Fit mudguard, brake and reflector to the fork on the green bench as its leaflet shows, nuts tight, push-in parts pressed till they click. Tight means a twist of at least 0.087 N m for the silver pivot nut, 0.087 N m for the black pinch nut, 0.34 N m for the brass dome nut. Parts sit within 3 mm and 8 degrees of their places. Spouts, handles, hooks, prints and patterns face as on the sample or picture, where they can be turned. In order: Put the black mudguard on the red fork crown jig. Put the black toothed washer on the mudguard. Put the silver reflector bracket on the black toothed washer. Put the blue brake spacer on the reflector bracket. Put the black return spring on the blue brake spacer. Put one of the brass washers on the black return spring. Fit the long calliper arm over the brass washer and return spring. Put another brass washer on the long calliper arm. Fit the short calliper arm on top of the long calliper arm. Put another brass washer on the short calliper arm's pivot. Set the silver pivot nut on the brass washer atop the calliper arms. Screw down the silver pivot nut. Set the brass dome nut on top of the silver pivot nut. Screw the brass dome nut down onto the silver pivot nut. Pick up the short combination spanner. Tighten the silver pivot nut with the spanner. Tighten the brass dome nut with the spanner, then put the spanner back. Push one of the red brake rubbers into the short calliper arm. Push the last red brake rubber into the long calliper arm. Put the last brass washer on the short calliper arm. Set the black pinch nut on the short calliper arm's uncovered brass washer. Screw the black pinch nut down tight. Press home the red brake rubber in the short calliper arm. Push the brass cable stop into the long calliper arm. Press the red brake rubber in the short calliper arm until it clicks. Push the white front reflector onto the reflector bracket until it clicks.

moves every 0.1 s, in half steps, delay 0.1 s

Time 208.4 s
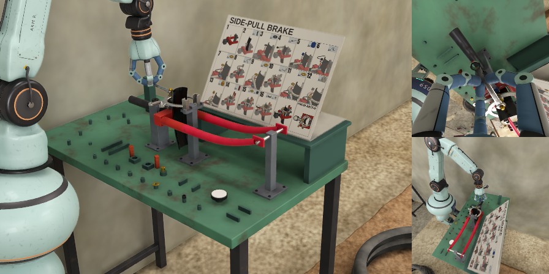C525 R451656673508600500595493470006t500493633i515509633m493503633e398545620

R510500508500516500500
R510500508500514500500
R508500507500514500500
R508500507500514500500
R508500507500514500500
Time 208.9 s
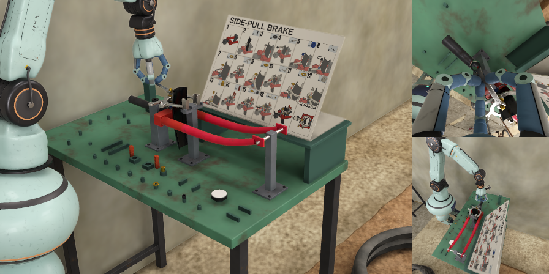C525 R453656675507600499590493457006t500493633i515509633m494503633e399547622

R510500508500514500500
R511500506500514500500
R511500506500514500500
R511500506500514500500
R511500506500514500500
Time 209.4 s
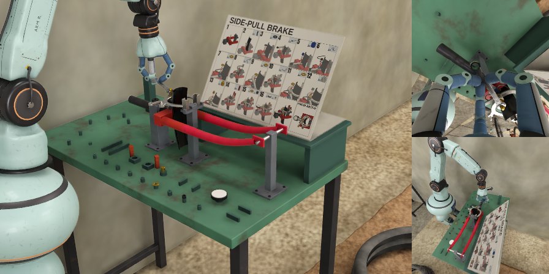C525 R456656677507600498584493446006t500493633i515509633m493503633e401548624

R509500505500514500500
R511500506500514500500
R511500506500516500500
R511500504500516500500
R511500504500514500500
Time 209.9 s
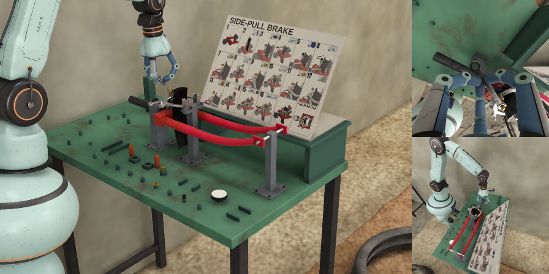C525 R459656679507600497575493435006t500493633i515509633m494503633e404549626

R511500504500514500500
R511500504500514500500
R513500505500514500500
R513500505501514498500
R512500502501514498500
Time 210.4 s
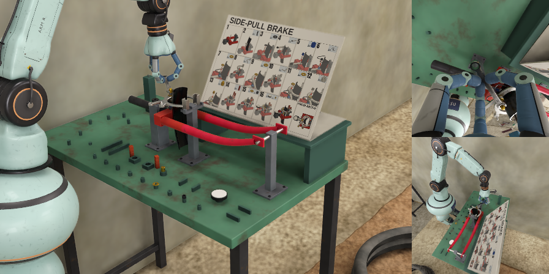C525 R462656680506600496566493425006t500493633i515509633m493503633e406551628

R512500502500514500500
R512500502500516500500
R512500502500516500500
R512500502500514500500
R515500501500514500500
